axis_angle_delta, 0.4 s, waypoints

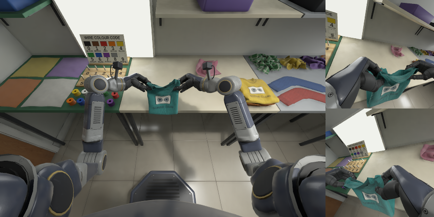R 527 -63 934, -5 82 -57, 100 0 -8, 0, tips 15 40 123, 20 55 125, 4 53 126, -13 48 122, -28 50 109. L 530 66 934, -5 -82 -57, -100 -1 9, 1, tips 16 -39 123, 22 -55 125, 4 -55 125, -12 -50 122, -27 -52 109. Base. Head 0 55. Camera 106 0 1355, 57 0 -82, 0 -100 0

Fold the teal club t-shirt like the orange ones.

right position: -1.0 0.0 0.0; thumb: 0.2 2.0 -0.9; index: 0.0 -1.1 -0.4; middle: 0.1 -0.7 -0.3; ring: 0.0 0.0 0.0; little: 0.0 0.0 0.0
left position: -1.0 0.0 -0.1; rotation: 0.20 -0.95 0.24 0.2; gripper: 0.0; thumb: 0.2 -1.9 -0.8; index: -0.1 1.2 -0.5; middle: 0.1 0.5 -0.2; ring: 0.0 0.0 0.0; little: 0.0 -0.2 0.0
base: 0.8 0.0 0.0
